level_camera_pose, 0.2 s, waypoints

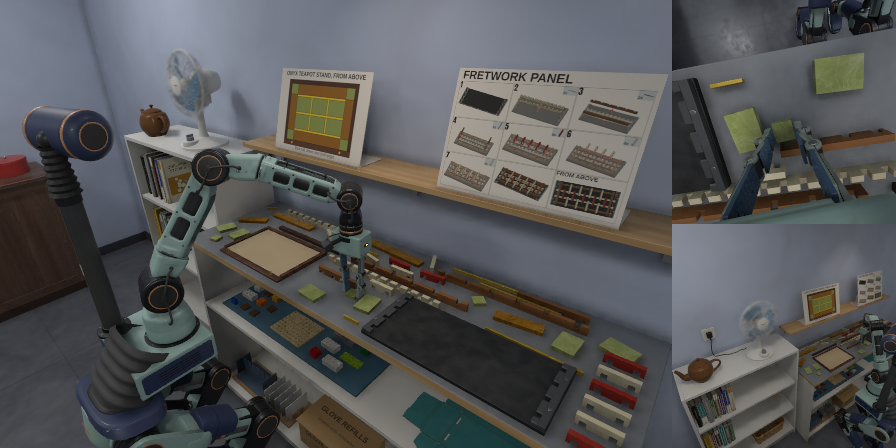R 20 675 976, 0 100 0, -79 1 61, 33. Base. Camera 694, -2 43 90, 100 4 0
R505669494500600500421501561033 B500500500

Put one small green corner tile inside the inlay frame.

R505665494500600500421500561022
